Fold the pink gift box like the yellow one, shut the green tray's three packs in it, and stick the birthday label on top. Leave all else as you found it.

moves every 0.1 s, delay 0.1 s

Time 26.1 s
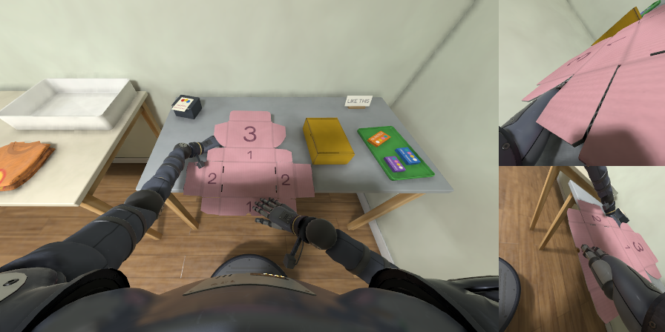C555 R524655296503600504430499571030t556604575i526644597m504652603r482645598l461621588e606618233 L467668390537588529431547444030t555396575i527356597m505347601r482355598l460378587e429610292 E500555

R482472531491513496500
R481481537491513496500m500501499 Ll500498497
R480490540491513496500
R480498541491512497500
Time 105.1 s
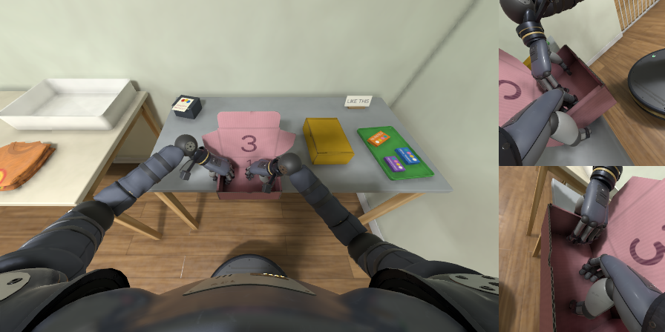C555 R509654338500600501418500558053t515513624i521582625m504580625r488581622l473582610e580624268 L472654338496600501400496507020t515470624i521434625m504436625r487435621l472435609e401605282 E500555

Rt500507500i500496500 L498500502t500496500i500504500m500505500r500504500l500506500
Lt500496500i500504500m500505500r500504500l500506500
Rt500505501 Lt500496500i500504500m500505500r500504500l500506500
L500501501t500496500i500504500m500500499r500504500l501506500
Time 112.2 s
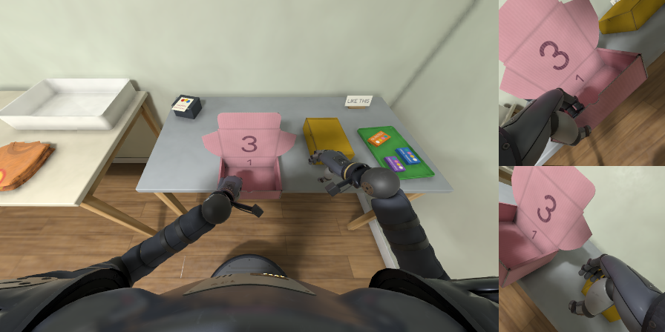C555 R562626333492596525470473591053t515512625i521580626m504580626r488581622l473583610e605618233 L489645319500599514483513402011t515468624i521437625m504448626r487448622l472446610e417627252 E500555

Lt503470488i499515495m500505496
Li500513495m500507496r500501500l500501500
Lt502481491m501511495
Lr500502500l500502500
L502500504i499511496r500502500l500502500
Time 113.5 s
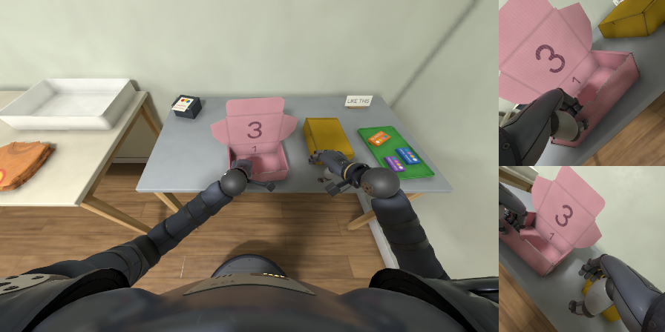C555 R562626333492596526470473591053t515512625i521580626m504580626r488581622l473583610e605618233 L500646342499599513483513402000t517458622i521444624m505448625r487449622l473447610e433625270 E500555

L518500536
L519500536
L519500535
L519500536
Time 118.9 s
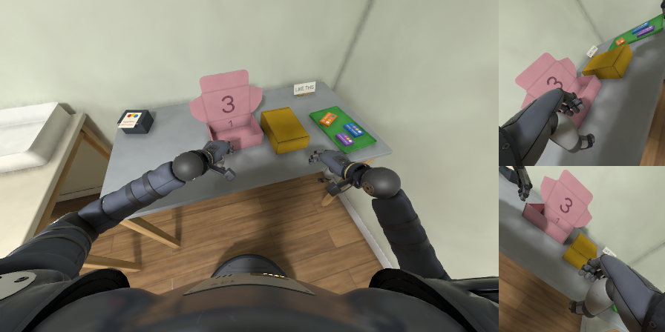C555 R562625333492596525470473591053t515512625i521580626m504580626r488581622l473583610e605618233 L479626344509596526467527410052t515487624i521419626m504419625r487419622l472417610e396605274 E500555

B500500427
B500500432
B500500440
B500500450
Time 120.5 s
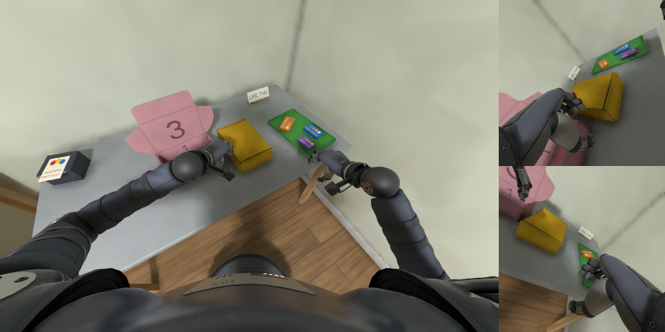C555 R561625333492596525470473591053t515512625i521580626m504580626r488581622l473583610e605618234 L479626344509596526467527409052t515487624i521419626m504419625r487419622l472417610e396605274 E500555

B551501520
B541501518
B529501513
R500499497 B515500506
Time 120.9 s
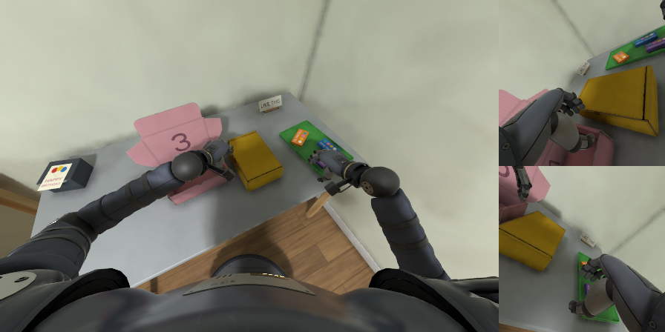C555 R561625333492596525470474592053t515512625i521580626m504580626r488581622l473583610e605618233 L479626344509596525467527409052t515487624i521419626m504419625r487419622l472417610e396605273 E500555

B504500506
B499500518
B499500536
R498500501 B500500553
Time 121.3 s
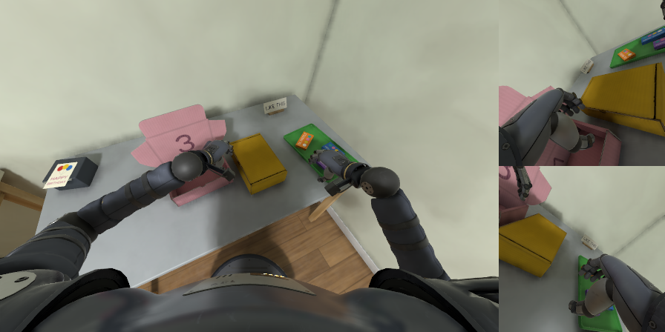C555 R561625334491596526470473591053t515512625i521580626m504580626r488581622l473583610e604618234 L478625344509596526467527410052t515487624i521419626m504419625r487419622l472417610e395605275 E500555

L498501502 B500500563
R498500501 L498500500 B500500567
B500500565
R500499499 B500500559
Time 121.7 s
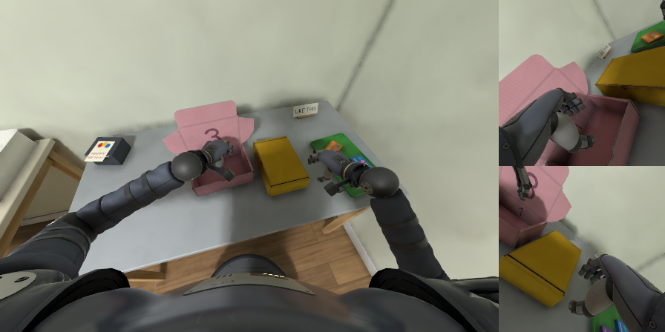C555 R561625334492596526470473591053t515512625i521580626m504580626r488581622l473583610e605618234 L478625344509596526467527410052t515487624i521419626m504419625r487419622l472417610e396605274 E500555

B500500547
B500500530
R501500499 L501500500 B500500512
R502500499 L503500500
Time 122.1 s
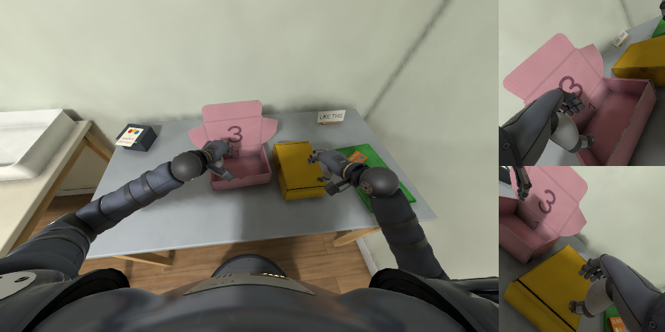C555 R561625333492596525470473591053t515512625i521580626m504580626r488581622l473583610e605618234 L479625344509596526467527410052t515487624i521419626m504419625r487419622l472417610e396605274 E500555

R502500499
hold
hold
hold
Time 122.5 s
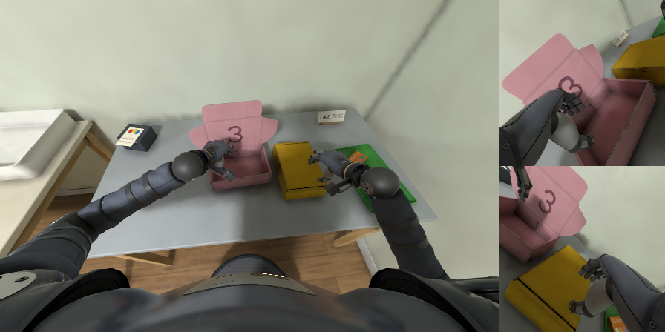C555 R561625333492596525470473591053t515512625i521580626m504580626r488581622l473583610e605618234 L479626344509596526467527410052t515487624i521419626m504419625r487419622l472417610e396605274 E500555

hold
hold
R488499504499497499500 L489500498499500500500
R474498508498493498500 L475499496
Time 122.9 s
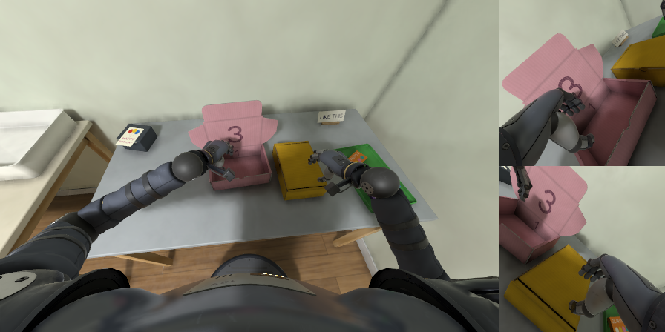C555 R561625333492596525469473591053t515512625i521580626m504580626r488581622l473583610e605618234 L479626344509596526467527409052t515487624i521419626m504419625r487419622l472417610e396605274 E500555

R460498512497489497500 L461499496498500501500
R452499514496487497500 L453499495497500501500
R448500516495486497500 L449498497496499501500
R447502516495485497500 L449497499496499501500
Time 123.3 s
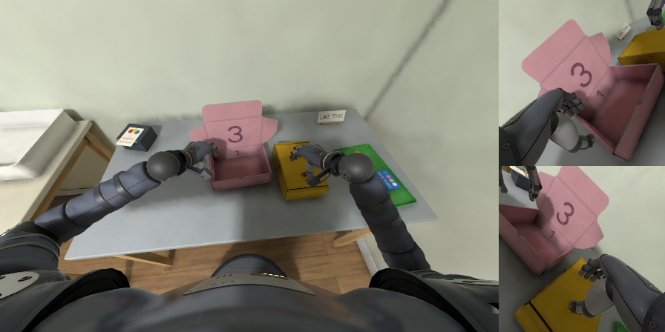C555 R541625339492598518451481585053t515512625i521580626m504580626r488581622l473583610e598620254 L459625342507597522468523408052t515487624i521419626m504419625r487419622l472417610e380594264 E500555

R448505516496485497500 L450496504497500501500
R449508515496486497500e467501538 L451495511497500501500
R450514515496486497500e466500533 L458494523497499501500
R452520514496485497500e468498529 L469493534497499501500
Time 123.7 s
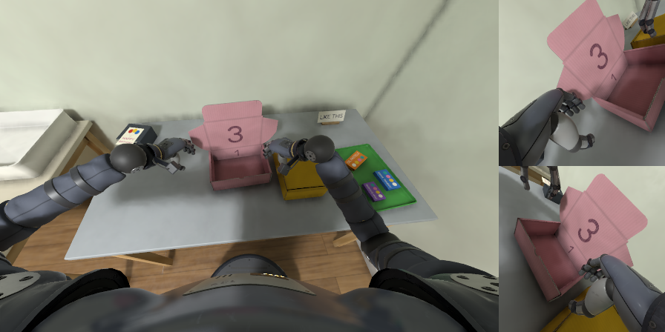C555 R518629346495599510433489573053t515512625i521580626m504580626r488581622l473583610e585621272 L438623347506598517468518407052t515487624i521419626m504419625r487419622l472417610e371580258 E500555

R457528513496485497500 L489495542497500501500
R464536512496486497500 L506498543497500501500
R475544509496486497500 L510499528
R485547505496487498500
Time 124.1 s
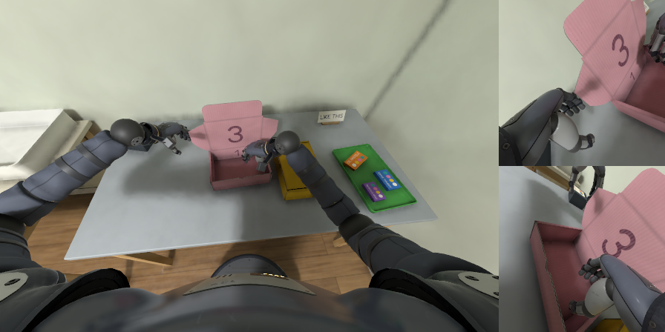C555 R503644350499600502418498557053t515512625i521580626m504580626r488581622l473583610e574619280 L437622362505599513468514406052t515487624i521419626m504419625r487419622l472417610e377584269 E500555

R493535501498492499500
R498520499 L501500498
R501513500 L512501499502498500500
R502512500 L522502497503496499500e507508505
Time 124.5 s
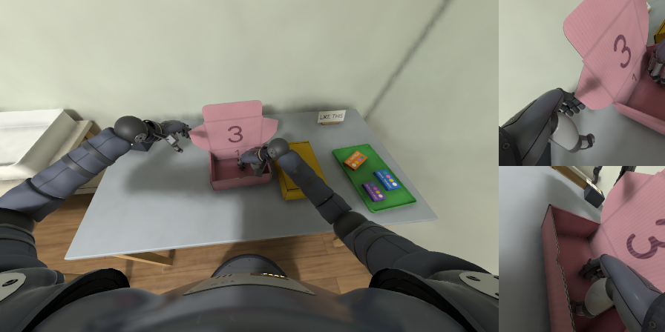C555 R501654351500600501414500551054t515512625i521580626m504580625r488581622l473583610e573619281 L439622362505599514469515406052t515487624i521419626m504419625r487419622l472417610e379586271 E500555

R502511500t500502500 L518503488505496498500
L510504478507497498500
Rt499503500 L510507472509498498500
Ri499501500m500501500 L516509471510498497500
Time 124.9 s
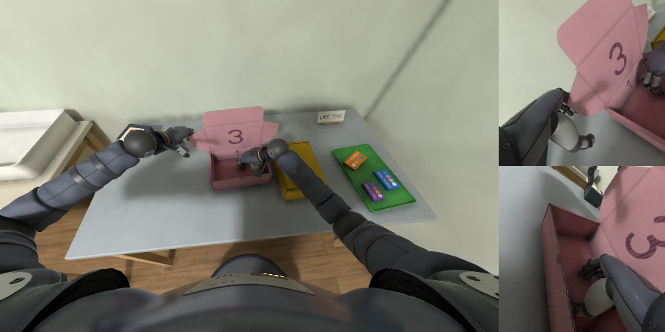C555 R500654351500600501414500551054t516511625i521579625m504580625r488581622l473583610e572619281 L445623355506597525474526407052t515487624i521419626m504419625r487419622l472417610e377588265 E500555

Rt499504499 L524510477511497497500i499501500
R503511499t499505499i499502500 L530510484513496497500
L534509494515495497500
Rt499506500m500502500 L535508502516494497500i501500500
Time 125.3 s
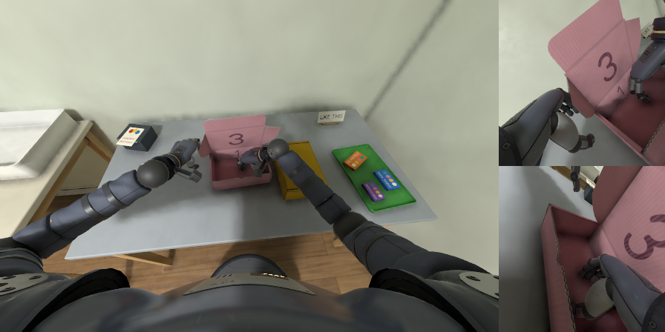C555 R501654351500600501414499551054t515511624i521579625m504580625r488581622l473583610e572620281 L456627348509590543482544412052t515487624i519420625m504419625r487419622l472417610e383601257 E500555

Rt499507500i500502500 L533507511516493497500
Ri500502500 L529508518516491498500i502500500e545541496
R502511500t499507500 L523507522514490499500i502499500
L518506524512489500500i502499500
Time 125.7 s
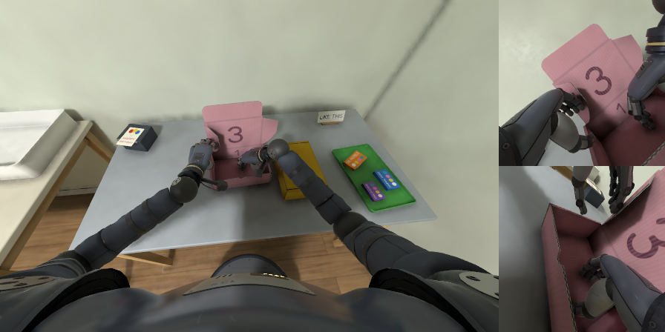C555 R501654351500600501414499551055t515512624i521581625m504581625r488581622l473583610e572620281 L467628354505577563494563423051t515487624i521421625m504419625r487419622l472417610e401618255 E500555

L512505524510489500500i502498500
Rm500500501 L508505521508491500500
Rt499507501m500499501 L504504515504495500500i501497500
L500502507i500497500
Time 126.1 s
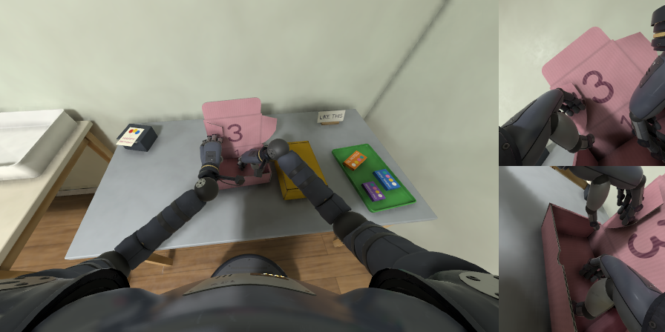C555 R500654351500600501414499551054t515512624i521581625m504581625r488581622l473583610e572620281 L471630362497569572504572431051t515487624i522421625m504420625r487419622l472417610e414625256 E500555

Rt499508500i500501501 L495500489496502500500i500497500
Ri500499501 L493498472492504500500
Rt499506499i500499500 L498494464487506500500i499498500e475490490
Rt500507500i500497500m500498500 L506491463484508501500e477488499
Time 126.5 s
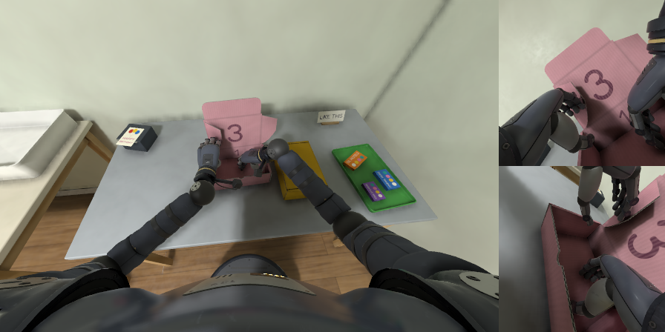C555 R500654351500600501414499551053t515513625i521581626m504581625r488581622l473583610e572619281 L469629354499575567501567425052t515487624i522419625m504420625r487419622l472417610e410624253 E500555

Rt501506499i500496499 L508492461483510501500e479487501
Rt500504500i500497500 L505494461484509501500i500501500e481489499
Rt500503500i500498500m500499500 L502497474490506501500
Rt500502500 L501500491
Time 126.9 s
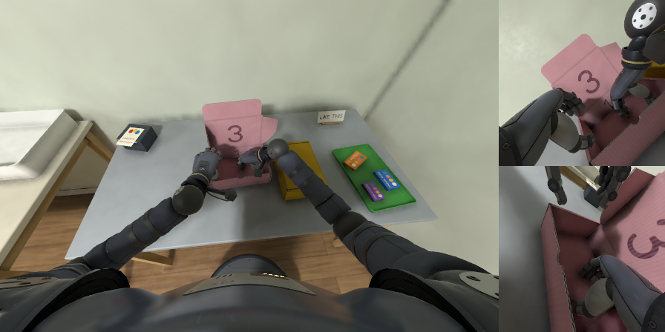C555 R500654351500600501414499551051t515514624i521579625m504580625r488581622l473583610e572619281 L472626336506588548490548413053t515487624i521419625m504420625r487419622l472417610e400618252 E500555

hold
Rt500501500i500501500m500501500 L501501502499500500500
hold
hold
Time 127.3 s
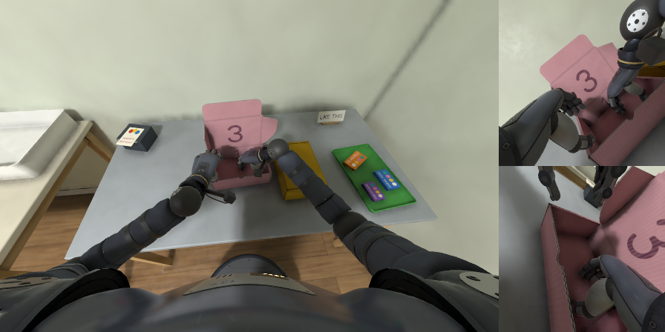C555 R500654351500600501414499551051t515514624i521579625m504580625r488581622l473583610e572619281 L472626336506588547490547412052t515487624i521419625m504420625r487419622l472417610e400618252 E500555

hold
L500501502
L500501503
L500502504
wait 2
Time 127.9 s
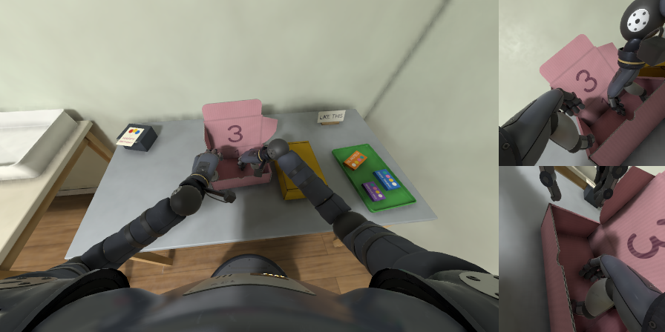C555 R500654351500600501414499551051t515514624i521579625m504580625r488581622l473583610e572619281 L472626336506588547490547412052t515487624i521419625m504420625r487419622l472417610e400618252 E500555

hold
R502494499t500500501 L504498507497503501500
R503476499 L509498513494506503500
R508458498501503501500t500499500 L513502519492510504500
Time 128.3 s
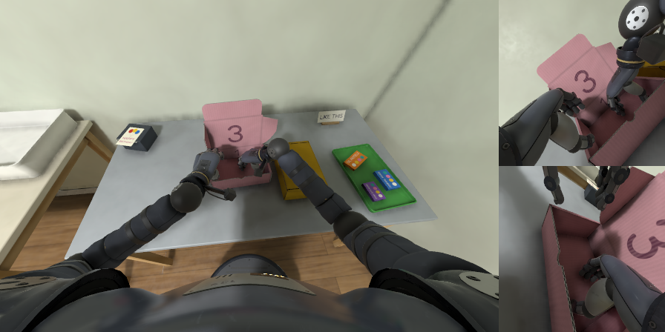C555 R501650350500600500414500551052t515514625i521580625m504581625r488581622l473583610e573619281 L474625338506590543485543411052t515487624i521419625m504420625r487419622l472417610e401617256 E500555

R515452495501505502500 L515508519490512504500
R524454495501506502500 L513514517489513504500
R531459498502506502500 L510521514489513504500
R539470504502507502500 L507526511489512504500
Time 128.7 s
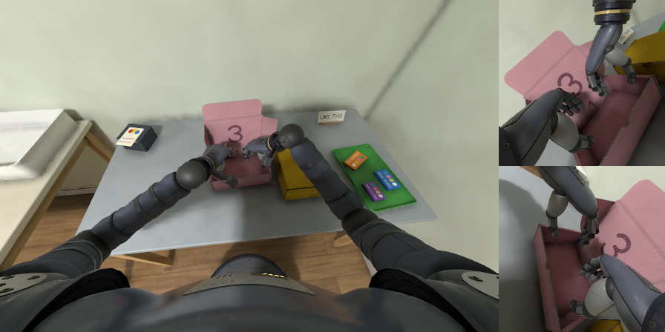C555 R510630349497600503419496558052t515513624i521580625m504581625r488581622l473583610e580616282 L479632345507596527466528410052t515487624i521419625m504420625r487419622l472417610e402613268 E500555

R545480509501507502500 L505528508489512505500
R548488514501506502500e523494492 L503528506489513505500
R548493519501506502500e521494493 L502529504490513504500
R544496525501506502500e517493498 L501529503490513504500
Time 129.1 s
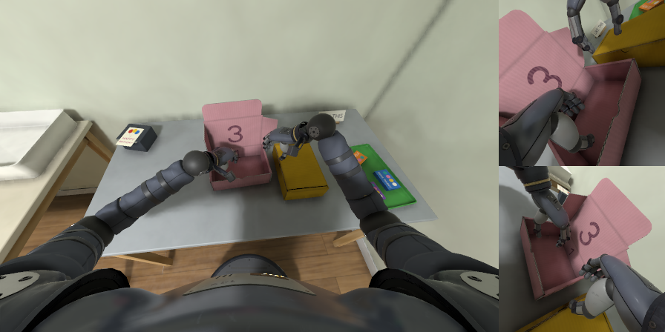C555 R530624355495600505425492566053t515513624i521580625m504581625r488581622l473583610e591614279 L481644347503599510448510415052t515487624i521419625m504420625r487419622l472417610e402610275 E500555

R539495532502506502500 L501528502490512504500
R529494540502506502500 L501522502493507502500
R516494545502506502500 L500516500
R494496544502507502500 L500512500500500500500
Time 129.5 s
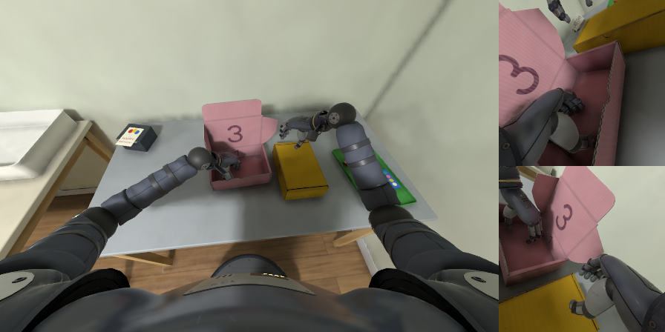C555 R542622371492599508432488572053t515513624i521580625m504581625r488581622l473583610e592609285 L481654347500600500439500421052t515487624i521419625m504420625r487419622l472417610e403608278 E500555

R476500537502507501500 L499511500
R469502518503506502500 L499511499
R473503499504505502500 Li499500500
R487504484505504503500
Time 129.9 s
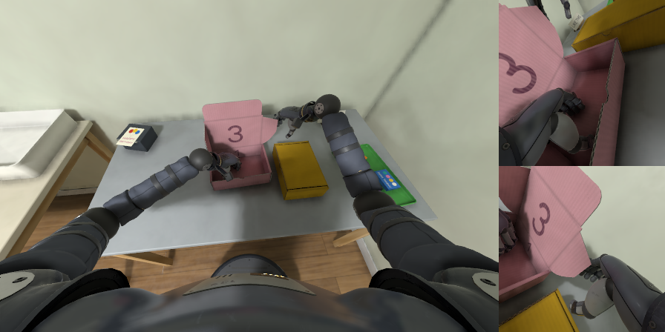C555 R534622381490599512438484577053t515513624i521580625m504581625r488581622l473583610e584607292 L482654348500600500439500421053t515488624i521420625m504420625r487419622l472417610e404609279 E500555

R498504475506503504500 Lt500498501
R500507470507502506500 Lt500497501
R495509467508502507500 Li500500501
R486510469510503507500
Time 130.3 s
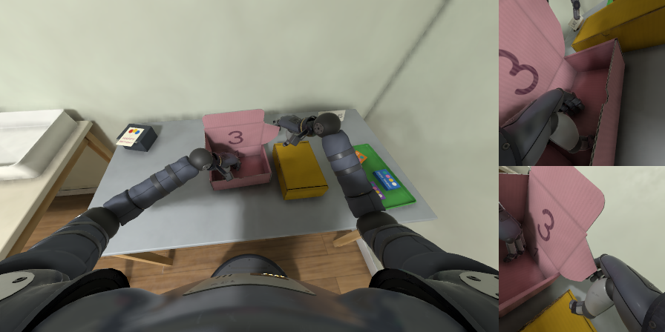C555 R531624368482596524444470577053t515513624i521580625m504581625r488581622l473583610e587618276 L481654348500600500439500421053t515488624i521420625m504420625r487419622l472417610e404609279 E500555

R478510474511504507500 Lt501496500m501498501
R471509482512505508500e477524461
R467508491513506508500i501500500e466522465 Lt501495500i500498500m500499500
R465509500514507508500i502501500e463518471 Lt501495500
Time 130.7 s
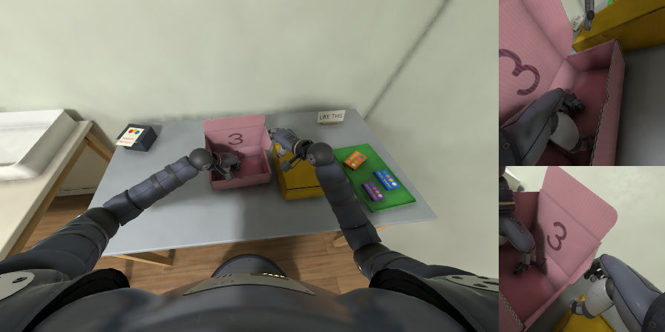C555 R521627361474587542455451575052t515513624i519580625m504581625r488581622l473583610e579627259 L481654349500600500439501421053t515488624i521421626m504419625r487419622l472417610e404609279 E500555

R465509507514508507500e465513479 Lt501495500i500498500m499500500
R470508513513510506500e464509486 L498512499t501495500m500501500
R474506516512511505500e458507489 Lt501495500
R479506517510510504500e454504491
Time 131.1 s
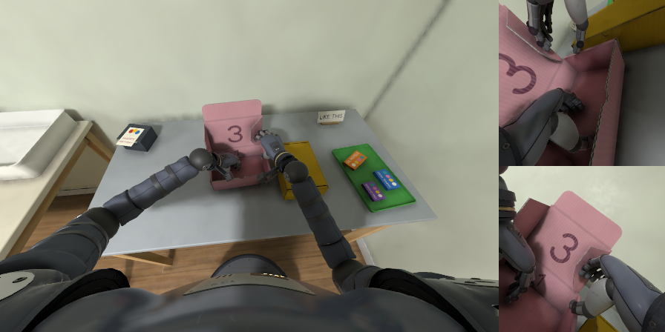C555 R510629364473576559469435569052t515513624i521579625m504581625r488581622l473583610e568631253 L481654349500600500439500421053t515488624i521420625m504419625r487419622l472417610e404609279 E500555

R484505517507509502500i501503501e459501495 Lt501494500
R490504513503506501500e476499501
Re496500504 Lt501494500m500502500
R508500492496498499500i501503500
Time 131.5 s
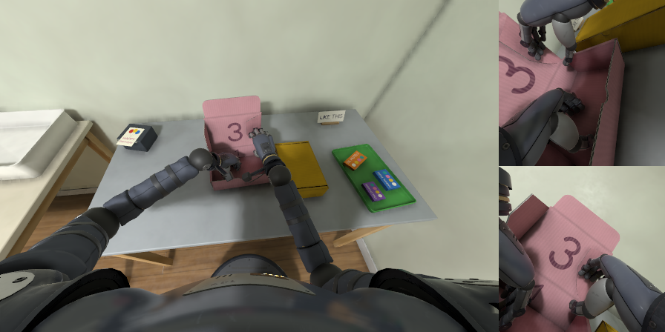C555 R505629370478569568479428566052t515513624i522579626m504580625r488581622l473583610e553632250 L481654349500600500439500421053t515487624i521419625m504419625r487419622l472417610e404609279 E500555

R517498477492495497500
R515494467489493495500i500503500e554496500
R509492462486491494500i499502500e553492506
R508493459484491493500i499501500e546490506 Lt501494500i501499500
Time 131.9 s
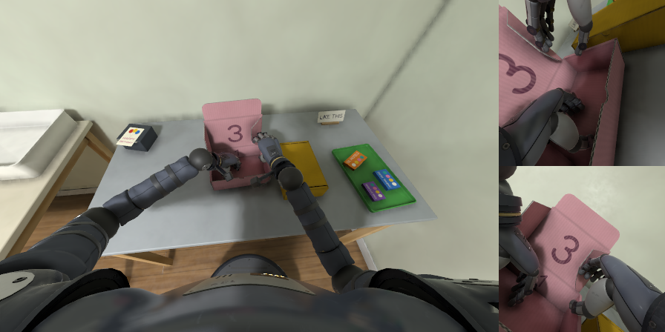C555 R511627356477580556469440573053t515513624i522582626m504580625r488581622l473583610e572631250 L481654349500600500439500421053t515488624i521420625m504420625r487419622l472417610e404609279 E500555

R509495460485491493500e537490504 Lt501493500
R506498475490494496500i499498500e522493503
R502500492495497498500e508497502 Lt501493500
hold
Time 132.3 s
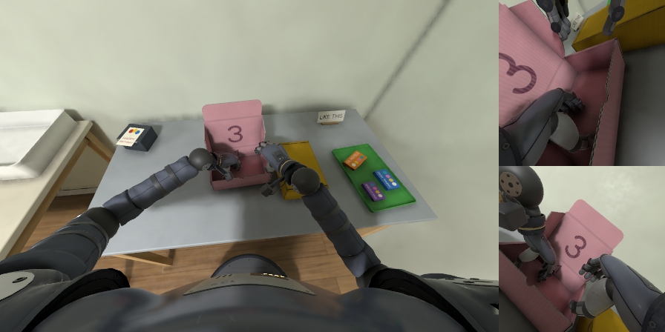C555 R513626344478588542459453578053t515513624i521581626m504580625r488581622l473583610e582628251 L481654349500600500439500421053t515487624i521419625m504420625r487419622l472417610e404609279 E500555

R500501502
hold
hold
R500502503 Li499500500m499501501
R501502504
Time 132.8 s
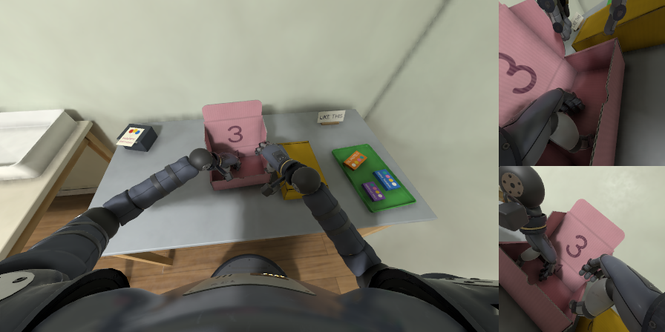C555 R513626344478588541458453578053t515513624i521581626m504580625r488581622l473583610e582628251 L481654349500600500439500421053t515487624i521419625m504420625r487419622l472417610e404609279 E500555

Lt501492500
Lt501492500m500500501
hold
hold
R511501504499499499500t500494500i500506500m500506500r500506500l500506500 L501492498t501494500i500498500m500497500r500498500l500498500
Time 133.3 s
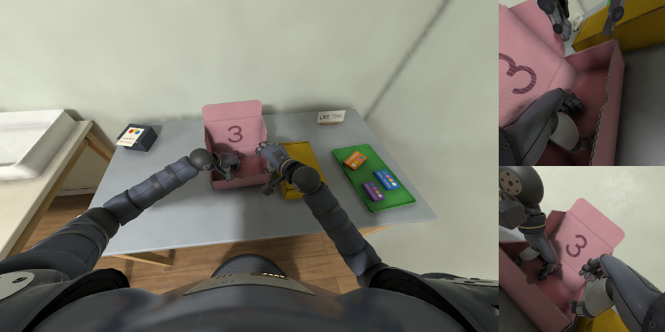C555 R514626345478588541458453578053t515513624i521581626m504580625r488581622l473583610e583628252 L481654349500600500438500421052t515487625i521419625m504420625r487419622l472417610e404609279 E500555

R525502507497498498500t500489500i500510500m500511500r500511500l500509498 L503473496500499500500t501492500i501500500m500499500r501500500l500500499
R540501510495498497500 L505455496503496498500t500501500r500501500e493491506
R549500510494498497500l500504499 L503451491505493497500t499504500i500501500r500501500l500501500
R552500511494497497500 L497452486505491497500t499506500
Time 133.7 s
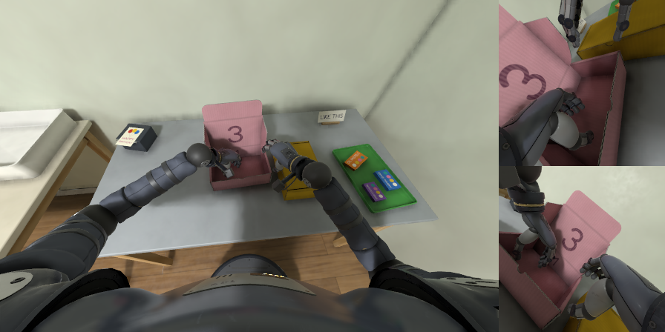C555 R526626347480591536455459579072t515504624i521590626m504590625r488591622l473589609e597621254 L483641346501600502442503419048t516482625i521419625m504419625r488419622l473417609e402606280 E500555

R551501511494497496500 L490458482505490497500
R551502512494497496500 L477473477505490497500
R551502512494497496500 L465489474505491497500
R552502511494497496500 L457498474505491497500
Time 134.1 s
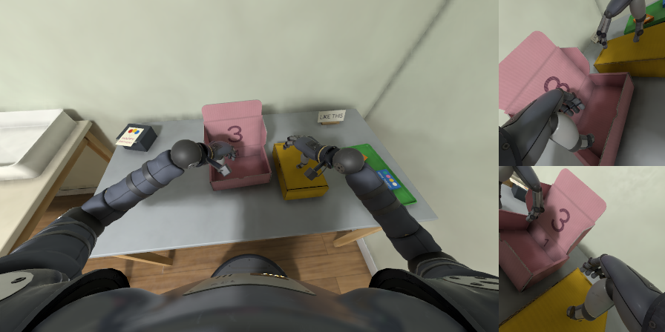C555 R548627351484595527449469580074t515502624i521591626m504591625r488592622l472593608e614608256 L476626338505599511454512412052t515487625i521419625m504419625r488419622l472417609e392603271 E500555

R551503511494497496500 L456501477505491497500
R551504511494497496500 L463502483504492498500
R551505512494497496500 L473503488503494499500
R552506512494497496500 L486502494
